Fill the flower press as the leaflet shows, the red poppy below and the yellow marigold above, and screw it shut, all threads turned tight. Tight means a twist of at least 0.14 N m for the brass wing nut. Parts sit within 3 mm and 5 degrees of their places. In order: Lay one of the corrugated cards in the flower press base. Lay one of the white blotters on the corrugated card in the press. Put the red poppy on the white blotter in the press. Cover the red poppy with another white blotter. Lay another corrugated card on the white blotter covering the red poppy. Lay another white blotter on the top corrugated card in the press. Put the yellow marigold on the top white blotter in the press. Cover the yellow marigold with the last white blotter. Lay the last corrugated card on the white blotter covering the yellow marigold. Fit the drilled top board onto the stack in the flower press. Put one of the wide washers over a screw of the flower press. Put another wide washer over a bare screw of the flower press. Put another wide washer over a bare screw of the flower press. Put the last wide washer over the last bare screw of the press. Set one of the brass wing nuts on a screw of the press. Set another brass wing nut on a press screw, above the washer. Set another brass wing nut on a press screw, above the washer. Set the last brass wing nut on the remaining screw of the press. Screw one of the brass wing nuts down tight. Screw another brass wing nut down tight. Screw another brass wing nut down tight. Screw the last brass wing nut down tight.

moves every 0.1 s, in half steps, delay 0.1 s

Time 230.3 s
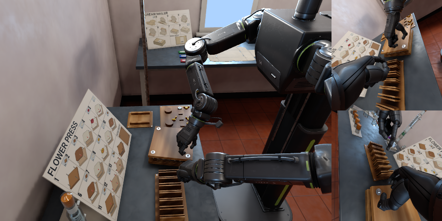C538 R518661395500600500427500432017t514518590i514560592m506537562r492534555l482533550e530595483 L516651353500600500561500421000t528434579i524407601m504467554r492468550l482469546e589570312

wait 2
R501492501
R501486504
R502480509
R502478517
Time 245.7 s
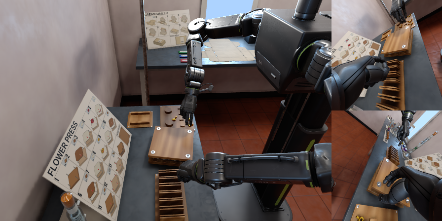C538 R524657438500600500470500405028t513520605i520561606m505560605r491534555l482533550e538586529 L516651353500600500561500421000t528434579i524407601m504467554r492468550l482469546e589570312

R507514550t500501500i500498500m500499500
R508522552500504500500i500499500m500499500
R508532552500504500500
R510538550
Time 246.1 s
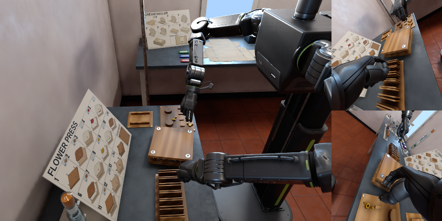C538 R525660446500600500467500405024t512521605i520558605m505558605r491534555l482533550e542586536 L516651353500600500561500421000t528434579i524407601m504467554r492468550l482469546e589570312

R507538544
R505530533
R504520520
hold
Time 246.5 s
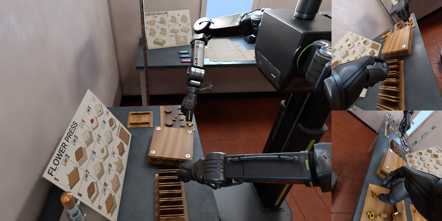C538 R526666453500600500466500406024t512521605i520558605m505557605r491534555l482533550e546588540 L516651353500600500561500421000t528434579i524407601m504467554r492468550l482469546e589570312

hold
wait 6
R501498499
hold
hold
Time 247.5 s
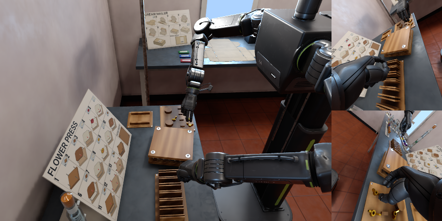C538 R526666453500600500466500406024t512521605i520558605m505557605r491534555l482533550e547588540 L516651353500600500561500421000t528434579i524407601m504467554r492468550l482469546e589570312

hold
R503506500500498500500e492494494
R503514500500496500500
R503528500500494500500
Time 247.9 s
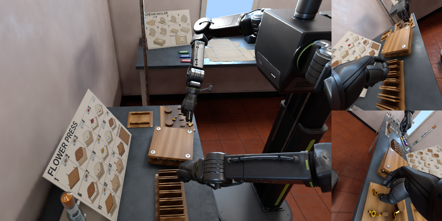C538 R526667453500600500467500406024t512521605i520558605m505557605r491534555l482533550e547588540 L516651353500600500561500421000t528434579i524407601m504467554r492468550l482469546e589570312

R503538500500492500500
R503544500
R503542500t500503500i500497500m500497500
R503536500t500505500i500495500m500495500
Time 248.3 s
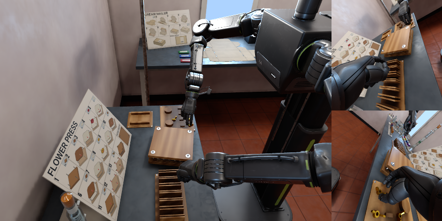C538 R526673453500600500470500405024t512521605i520558605m505557605r491534555l482533550e545589538 L516651353500600500561500421000t528434579i524407601m504467554r492468550l482469546e589570312

R503526500t500505500i500495500m500495500
Rt500505500i500494500m500495500
Rt500505500i500494500m500495500
R501502501t500505500i500494500m500495500
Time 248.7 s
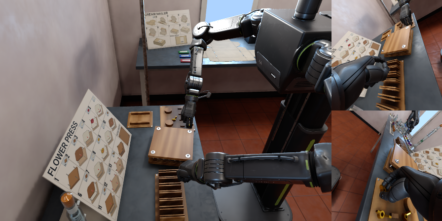C538 R526677453500600500470500404011t513527605i520551606m505551605r491534555l482533550e545592536 L516651353500600500561500421000t528434579i524407601m504467554r492468550l482469546e589570312

Rt500505500i500494500m500495500
Rt500500499i500494500m500500499
Rt500506498i499498499m500498499
Rt501511497i499497498m500495498r500500498l500500498
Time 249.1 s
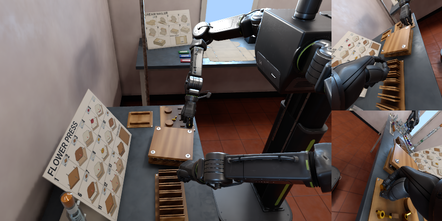C538 R526677453500600500470500404007t513528605i521546607m505549606r491534555l482533550e545593536 L516651353500600500561500421000t528434579i524407601m504467554r492468550l482469546e589570312

Rt501511497m500495498
Rr500500497l501500498
Rl501500498
Rr500500498
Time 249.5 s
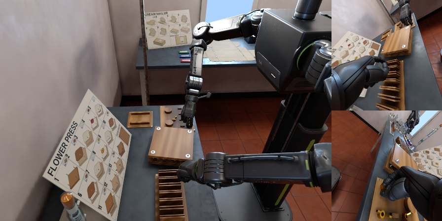C538 R526677453500600500470500404005t513530605i520547605m505549606r491534552l482533548e545593536 L516651353500600500561500421000t528434579i524407601m504467554r492468550l482469546e589570312

Rt500508497r500500498l500500498
hold
R501494501r500500498l500500498
R501486501
R497468497
R495448491r500501498l500501499
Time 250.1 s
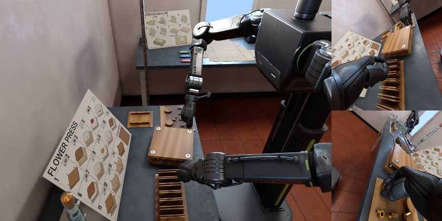C538 R526676453500600500470500404005t513530604i520547605m505549605r492534550l482533545e545592536 L516651353500600500561500421000t528434579i524407601m504467554r492468550l482469546e589570312

R486422478
R475406466
R461406449
R447420432
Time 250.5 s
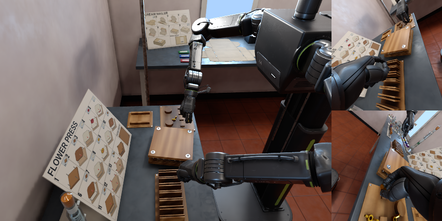C538 R524666450500600500470500405005t513530604i520547605m505549605r492534548l482534544e543587537 L516651353500600500561500421000t528434579i524407601m504467554r492468550l482469546e589570312

R432444414e439460415
R420466397
R409482385
R405492378t500509497i499496498m499494497r500501499l500501499
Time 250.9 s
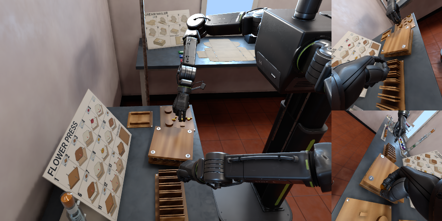C538 R514656438500600500471500404005t513530604i520547605m505549605r492534548l482534544e534580526 L516651353500600500561500421000t528434579i524407601m504467554r492468550l482469546e589570312

R404496377t500511497i499495498m499493497
R405500378t501512496
R413504387m500493497r500501500
R421510399
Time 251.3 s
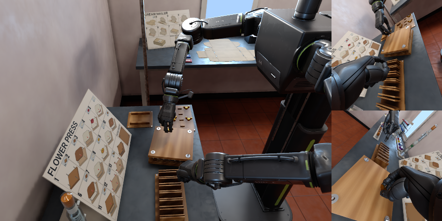C538 R498656419501600501471501404005t513530604i520546605m505549605r492535547l481535543e527580505 L516651353500600500561500421000t528434579i524407601m504467554r492468550l482469546e589570312

R433516415
R446522430
R461522449
R476520467
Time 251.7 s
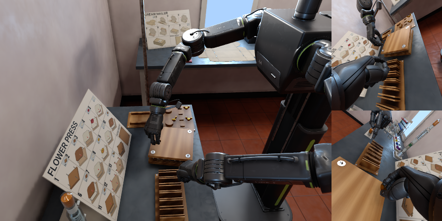C538 R486657404501600500471501404005t513530604i520546605m505549605r492536547l481535543e528587486 L516651353500600500561500421000t528434579i524407601m504467554r492468550l482469546e589570312

R487514485
hold
R499504501t500509497i499496499
Rt500507498i499497499m500494498
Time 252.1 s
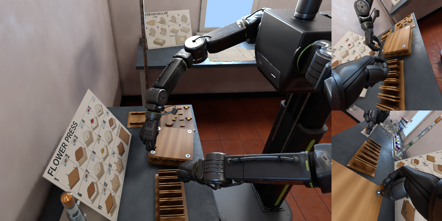C538 R483660399500600500471500404005t513530604i520546605m505549605r492536547l481535543e530591478 L516651353500600500561500421000t528434579i524407601m504467554r492468550l482469546e589570312

hold
hold
Rt500508497
R504498502
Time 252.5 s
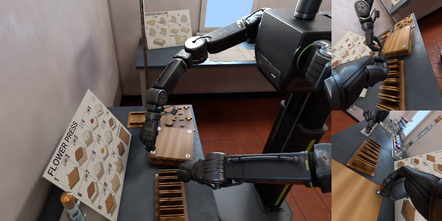C538 R482660399500600500470500404005t513530605i520546605m505549606r492536547l481535543e530591478 L516651353500600500561500421000t528434579i524407601m504467554r492468550l482469546e589570312

hold
hold
hold
hold
hold
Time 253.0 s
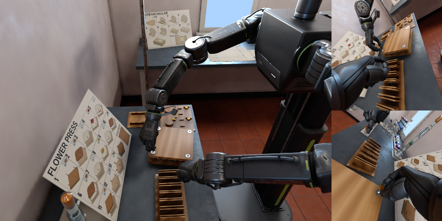C538 R483660399500600500470500404005t513530604i520546605m505549606r492536547l481535543e530591478 L516651353500600500561500421000t528434579i524407601m504467554r492468550l482469546e589570312

R504498504
hold
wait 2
R503498503500500503500
R504500502500500506500
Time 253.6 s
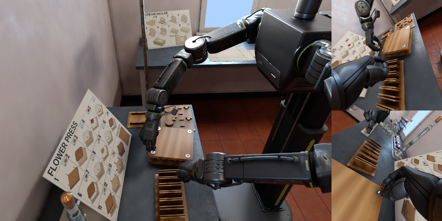C538 R483660399500600500470500404005t513530604i520546605m505549606r492536547l481535543e530591478 L516651353500600500561500421000t528434579i524407601m504467554r492468550l482469546e589570312

R505504503501502510500
R505508503501500513500
R508510503501500510500
R507512502499500508500
